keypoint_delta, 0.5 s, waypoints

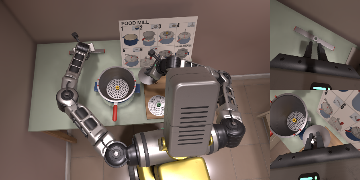R 80 970 459, -45 86 24, 47 1 88, 11. L -277 1055 634, -17 85 49, 94 -1 33, 18. Base. Camera 1149, 1 94 34, 100 -1 0

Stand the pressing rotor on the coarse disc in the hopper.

R362473463508499517500499497 L500500500 B500500500
